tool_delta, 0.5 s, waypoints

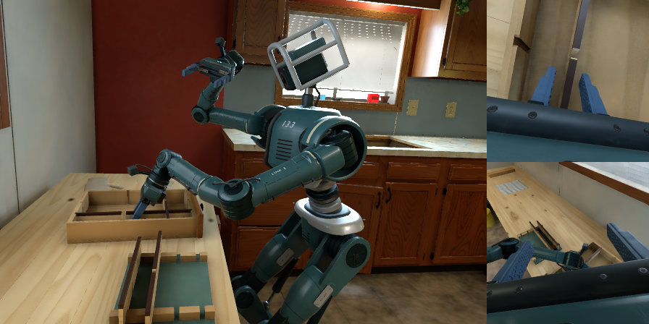R -136 -9 1151, -46 33 -83, -89 -24 39, 110. L -313 428 1031, -48 87 -13, -25 0 97, 36. Base. Camera 1250, 1 22 98, 100 -6 0

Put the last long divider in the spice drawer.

R500500500 L521495460500500500500 B500500500
